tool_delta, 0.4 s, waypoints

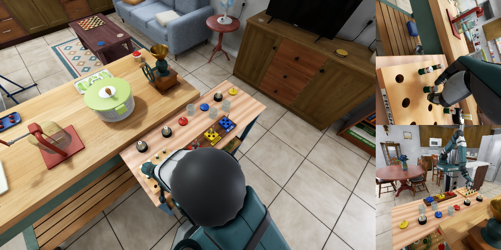R -155 752 235, 10 94 33, -94 -3 35, 12, tips 15 28 124, 15 66 125, 6 44 74. Base. Head 50 57. Camera 805, 0 84 54, 100 0 0

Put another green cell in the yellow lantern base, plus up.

R500500501500500500495t500506500i500496500m500500500 B500500500
